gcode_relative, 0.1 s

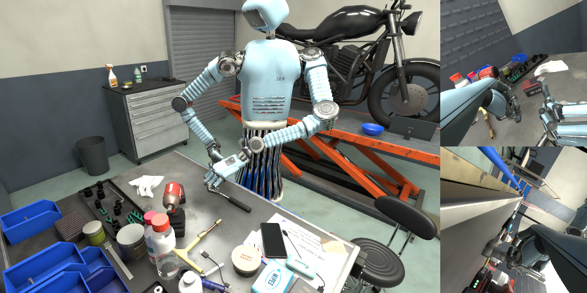R 245 -274 70, 72 -67 -20, 68 73 1, 7, tips 14 75 126, 25 97 127, 6 99 127, -11 99 122, -27 94 106. L 331 -258 107, -20 -9 -98, -41 91 0, 15, tips 16 -75 127, 24 -104 127, 6 -107 127, -11 -99 123, -28 -101 106. Camera 1131 -254 702, -89 2 -46, 2 100 -1

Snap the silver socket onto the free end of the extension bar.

T1 G91 G1 X0.1 Y0.1 Z0.0 A0.0 B0.0 C0.0 S0.0
T2 G91 G1 X-3.8 Y-1.3 Z11.4 A0.6 B-0.5 C-4.0 S0.0
